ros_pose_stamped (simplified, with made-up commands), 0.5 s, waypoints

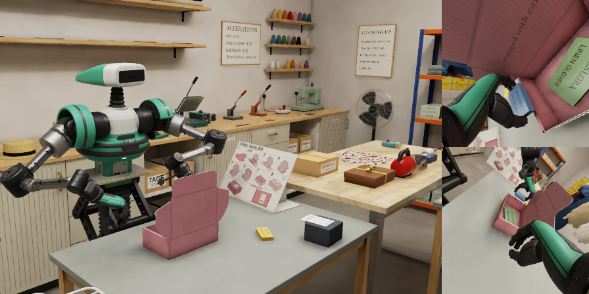R 412 -263 144, 3 13 -99, 19 97 14, 5, tips 14 36 124, 24 57 125, 6 56 125, -10 41 66, -21 39 59. L 448 118 119, 0 41 -91, -100 2 1, 69, tips 15 -5 124, 24 -90 125, 6 -90 125, -10 -43 56, -22 -42 51. Base. Camera 1655 -1031 726, -68 70 -21, 72 70 1
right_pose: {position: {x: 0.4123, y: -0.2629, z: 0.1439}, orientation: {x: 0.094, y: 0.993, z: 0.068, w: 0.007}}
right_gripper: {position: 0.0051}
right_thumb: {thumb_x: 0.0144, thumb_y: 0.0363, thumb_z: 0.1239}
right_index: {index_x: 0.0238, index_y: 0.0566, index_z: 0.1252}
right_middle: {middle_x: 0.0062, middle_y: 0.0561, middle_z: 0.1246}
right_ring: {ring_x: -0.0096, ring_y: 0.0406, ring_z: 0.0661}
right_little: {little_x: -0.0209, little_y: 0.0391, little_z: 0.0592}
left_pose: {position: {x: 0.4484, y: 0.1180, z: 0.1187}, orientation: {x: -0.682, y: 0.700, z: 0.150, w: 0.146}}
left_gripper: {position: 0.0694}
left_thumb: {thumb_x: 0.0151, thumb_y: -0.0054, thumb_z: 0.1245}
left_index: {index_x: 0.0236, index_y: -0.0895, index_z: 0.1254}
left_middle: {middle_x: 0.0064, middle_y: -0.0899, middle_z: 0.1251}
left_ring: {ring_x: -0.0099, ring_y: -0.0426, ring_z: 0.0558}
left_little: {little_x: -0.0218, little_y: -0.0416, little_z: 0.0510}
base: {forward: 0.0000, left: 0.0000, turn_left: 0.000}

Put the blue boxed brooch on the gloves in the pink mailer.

right_pose: {position: {x: 0.4123, y: -0.2630, z: 0.1436}, orientation: {x: 0.094, y: 0.993, z: 0.069, w: 0.006}}
right_gripper: {position: 0.0049}
right_thumb: {thumb_x: 0.0146, thumb_y: 0.0362, thumb_z: 0.1239}
right_index: {index_x: 0.0236, index_y: 0.0559, index_z: 0.1250}
right_middle: {middle_x: 0.0067, middle_y: 0.0560, middle_z: 0.1252}
right_ring: {ring_x: -0.0097, ring_y: 0.0406, ring_z: 0.0654}
right_little: {little_x: -0.0207, little_y: 0.0391, little_z: 0.0593}
left_pose: {position: {x: 0.4522, y: 0.0484, z: 0.1182}, orientation: {x: -0.682, y: 0.701, z: 0.149, w: 0.146}}
left_gripper: {position: 0.0548}
left_thumb: {thumb_x: 0.0159, thumb_y: -0.0227, thumb_z: 0.1242}
left_index: {index_x: 0.0228, index_y: -0.0793, index_z: 0.1255}
left_middle: {middle_x: 0.0063, middle_y: -0.0827, middle_z: 0.1244}
left_ring: {ring_x: -0.0100, ring_y: -0.0424, ring_z: 0.0558}
left_little: {little_x: -0.0211, little_y: -0.0407, little_z: 0.0519}
base: {forward: -0.0001, left: 0.0000, turn_left: 0.000}
